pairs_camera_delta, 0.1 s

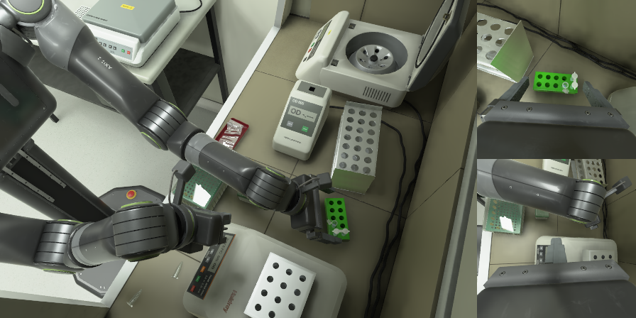R -28 112 624, 50 8 86, 86 10 -50, 0. L 212 126 752, 75 33 57, -2 87 -49, 110. Camera 782, -9 -49 -87

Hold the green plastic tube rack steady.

R: position x=+0 y=+0 z=+0 grip=+1 | L: position x=+5 y=+8 z=+15 rotation rx=+0.0 ry=+0.2 rz=+0.5
